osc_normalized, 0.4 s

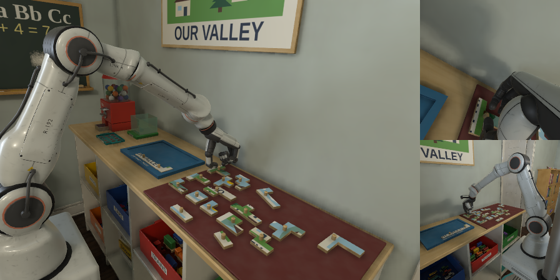R 718 32 29, -1 -1 -100, 98 -18 -1, 8, tips 24 45 155, 25 88 157, 9 61 105, -14 57 94, -30 56 84. Base. Camera 50 -639 479, 63 70 -33, 75 -65 5

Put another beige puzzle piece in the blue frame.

[-0.002, 0.001, -0.078, 0.000, 0.001, 0.007, 0.99, 0.000, 0.035, 0.000, 0.000, -0.029, 0.001, 0.000, 0.000, 0.000, 0.000, 0.000, 0.000, 0.000, 0.000, 0.000, 0.000, 0.000, 0.000]
